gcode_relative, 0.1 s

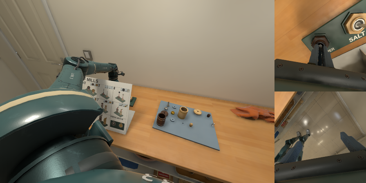R 390 -546 1254, 0 0 -100, 0 -100 0, 110. L 405 660 949, 0 0 -100, -26 -97 0, 11. Base. Head 47 37. Camera 89 63 1442, 55 58 -60, 73 -68 0

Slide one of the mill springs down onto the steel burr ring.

T2 G91 G1 X0.1 Y0.1 Z-0.7 A0.0 B0.0 C0.0 S8.5
